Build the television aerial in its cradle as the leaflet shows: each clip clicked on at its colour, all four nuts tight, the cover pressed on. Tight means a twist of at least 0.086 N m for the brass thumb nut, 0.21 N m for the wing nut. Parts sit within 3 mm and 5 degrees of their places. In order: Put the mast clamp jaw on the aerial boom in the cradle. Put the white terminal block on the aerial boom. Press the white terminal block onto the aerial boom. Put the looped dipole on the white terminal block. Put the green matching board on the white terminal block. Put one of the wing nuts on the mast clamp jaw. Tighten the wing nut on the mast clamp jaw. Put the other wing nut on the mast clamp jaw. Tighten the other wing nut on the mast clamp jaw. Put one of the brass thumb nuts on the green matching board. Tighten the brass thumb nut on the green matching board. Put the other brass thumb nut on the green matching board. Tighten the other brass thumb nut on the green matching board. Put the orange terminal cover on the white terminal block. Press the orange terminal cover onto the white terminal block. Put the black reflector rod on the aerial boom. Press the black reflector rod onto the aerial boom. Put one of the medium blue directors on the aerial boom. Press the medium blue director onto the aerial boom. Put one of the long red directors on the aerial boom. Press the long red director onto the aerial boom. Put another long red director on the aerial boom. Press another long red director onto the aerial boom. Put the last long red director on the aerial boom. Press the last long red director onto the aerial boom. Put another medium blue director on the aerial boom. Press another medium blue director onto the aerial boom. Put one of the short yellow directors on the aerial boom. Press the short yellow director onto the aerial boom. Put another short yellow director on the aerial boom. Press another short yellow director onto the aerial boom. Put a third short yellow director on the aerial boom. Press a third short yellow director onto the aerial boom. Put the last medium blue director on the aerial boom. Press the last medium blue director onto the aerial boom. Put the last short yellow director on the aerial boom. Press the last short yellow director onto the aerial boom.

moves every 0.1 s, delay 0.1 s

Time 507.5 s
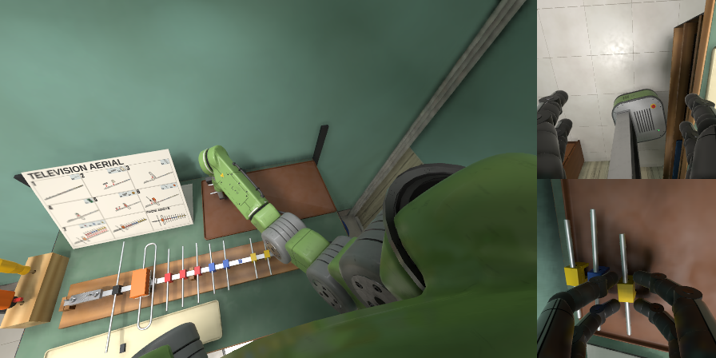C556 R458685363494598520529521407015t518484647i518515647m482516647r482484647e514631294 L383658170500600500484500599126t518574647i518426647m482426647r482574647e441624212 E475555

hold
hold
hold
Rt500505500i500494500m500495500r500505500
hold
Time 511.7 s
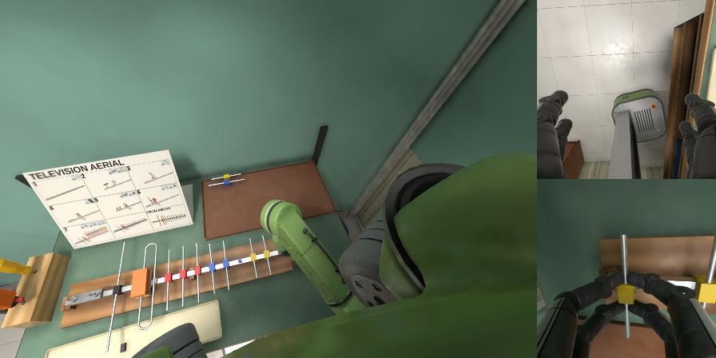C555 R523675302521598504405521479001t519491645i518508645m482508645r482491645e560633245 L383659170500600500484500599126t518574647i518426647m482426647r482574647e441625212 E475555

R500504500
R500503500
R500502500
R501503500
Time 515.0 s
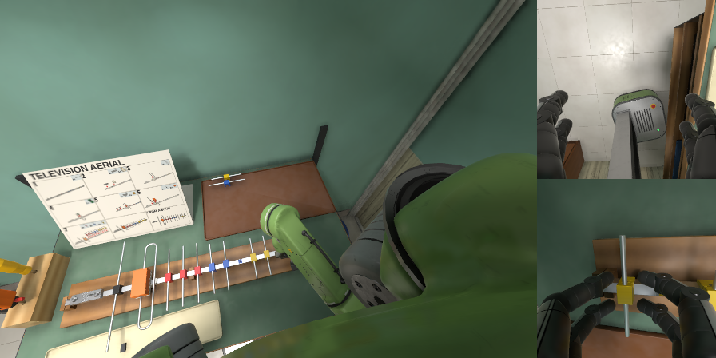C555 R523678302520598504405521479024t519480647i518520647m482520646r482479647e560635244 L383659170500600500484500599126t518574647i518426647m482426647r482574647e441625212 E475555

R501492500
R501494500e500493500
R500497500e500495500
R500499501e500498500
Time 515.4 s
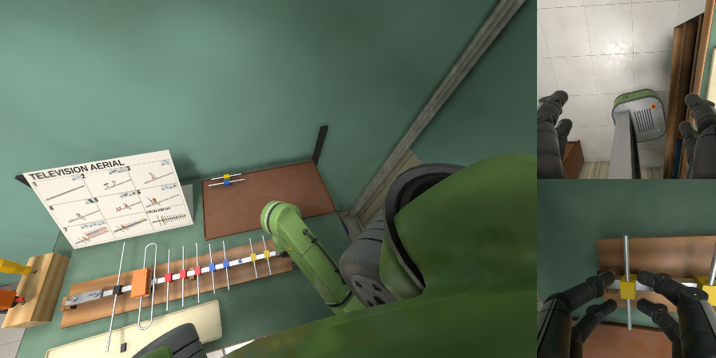C555 R523676302521598504405521479024t519480647i518520647m482520646r482480646e560634244 L383660170500600500484500599126t518574647i518426647m482426647r482574647e441625212 E475555

Re500500500
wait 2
Rt500502500
R501500501501500502500t500506500i500495500m500496500r500505500
R501499502503499504500
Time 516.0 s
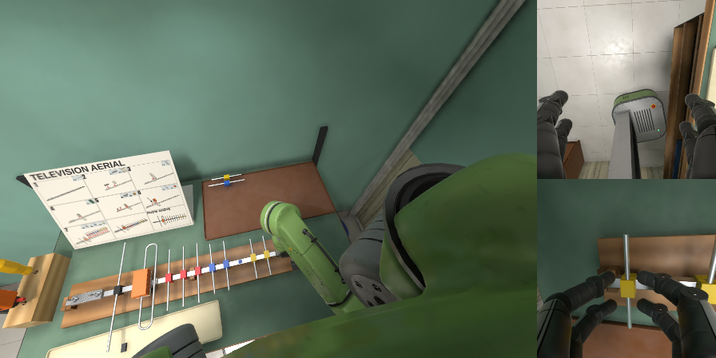C555 R523676302520598505404521479022t519481647i518520647m482520646r482481646e560634244 L383660170500600500484500599126t518574647i518426647m482426647r482574647e441625212 E475555

R500498503504499505500t500506500i500495500m500495500
R500498502504499506500t500506500i500495500m500495500r500505500
R501498503504499506500t500506500i500495500m500495500r500505500
R501498503504499506500t500506500i500495500m500495500
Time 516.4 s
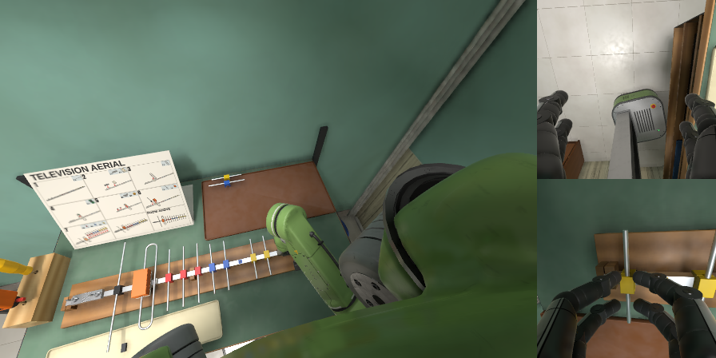C555 R522675303512599510403514479008t519489647i518514647m482514646r482486646e562636240 L383660170500600500484500599126t518574647i518426647m482426647r482574647e441625212 E475555

R501498503504499506500t500506500i500495500m500495500r500505500
R501498503505499506500i500495500m500495500r500505500
R501498503505499506500i500495500m500495500r500505500
R501498503504499506500i500499499m500495500r500505500
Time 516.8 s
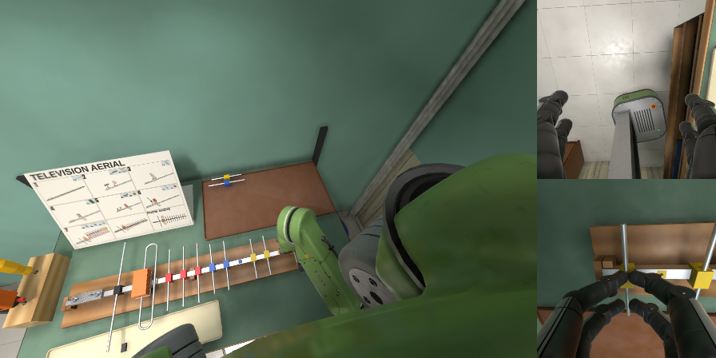C555 R522674305504599517403507478000t519495647i518510647m482508647r482492647e563636235 L383660170500600500484500599126t518574647i518426647m482426647r482574647e441625212 E475555

R501498503504499505500t500506497i500492496m500495497r500505497
R501498504505499505500t500512494i500483492m500486493r500514493
R500500503504499504500t500518490i500474486m500477486r500523486
R500503501t500518490i500473486m500477487r500523487
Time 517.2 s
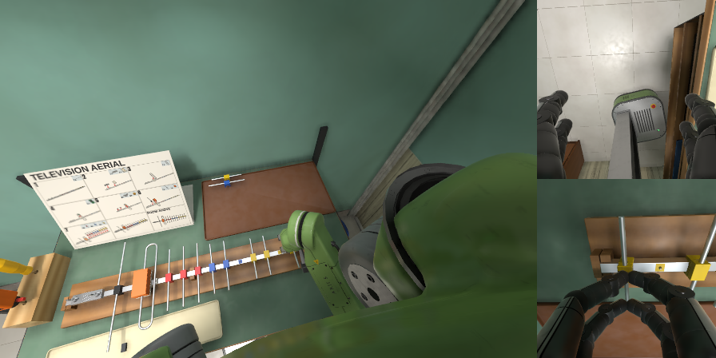C555 R522673306496597523403501477000t519497646i518508647m482506646r482494646e564635229 L383660170500600500484500599126t518574647i518426647m482426647r482574647e441625212 E475555

R501505501500500501500t500516490
R501505501t500516491
R501507501i500475486
R501509501
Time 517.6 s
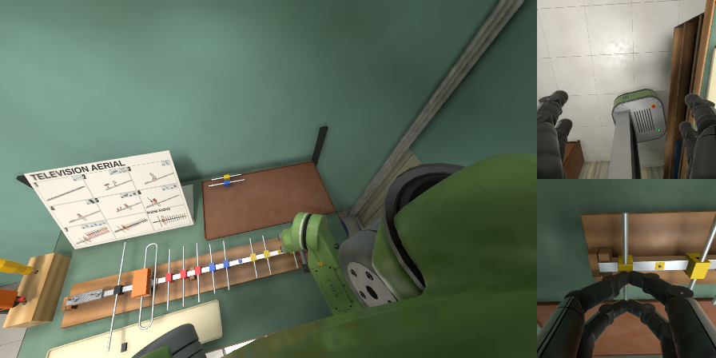C555 R522674306494597523403500476000t519498646i518507646m482505645r482495645e563635229 L383660170500600500484500599126t518574647i518426647m482426647r482574647e441626212 E475555

R501511501
R501513500
R501500501i500475487
Rt500515492
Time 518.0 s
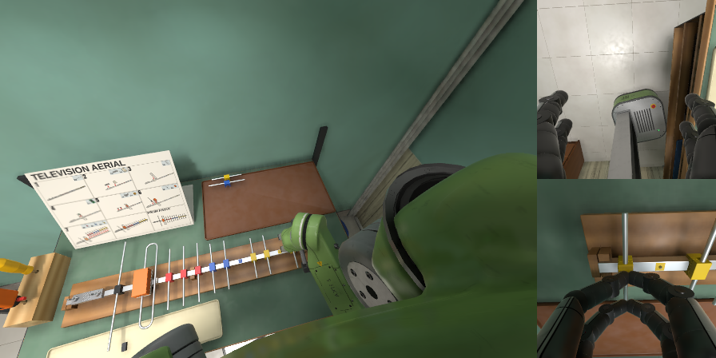C555 R522675307494597523403500476000t519498646i518507646m482505645r482495645e563636230 L383661170500600500484500599126t518574647i518426647m482426647r482574647e441626213 E475555

R500501503
hold
hold
hold
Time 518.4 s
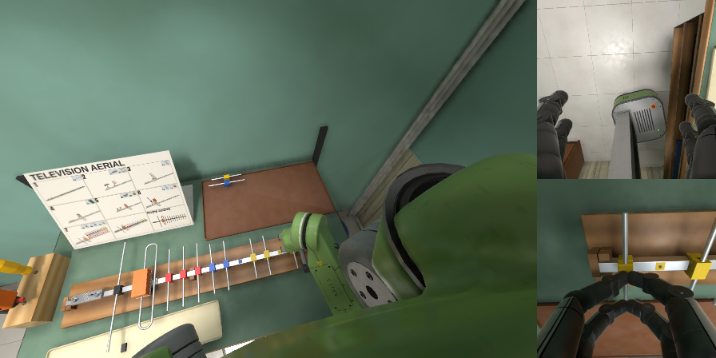C555 R522674306494597523403500476000t519497646i518507646m482505645r482495645e563636229 L383660170500600500484500599126t518574647i518426647m482426647r482574647e441625212 E475555

R496496506500503501500i500476487m500479488r500521488
R491492513499508502500t500508495i500484492m500487493r500513493e492505518
R482493526498515503500t500497499i500498498m500500499r500500499
R475497536498522504500t500491500i500505500m500507501r500493501
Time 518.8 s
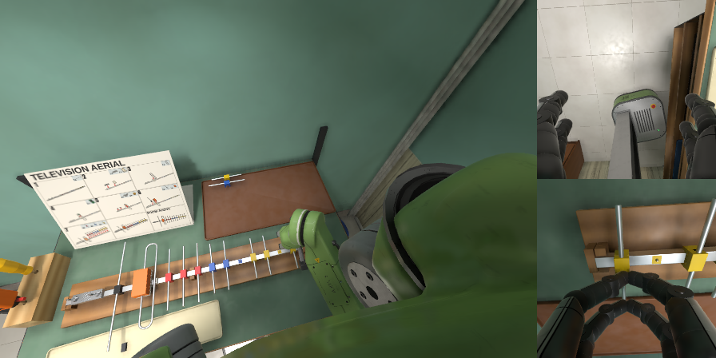C555 R519673310494597523401498484000t519496646i518507646m482506646r482495646e559639237 L383661170500600500484500599126t518574647i518426647m482426647r482574647e441626212 E475555

R470501543497526506500t500492501i500506501m500507501r500493501
R468503546497528506500
R467503547497529506500
R467503546497528506500i500501500
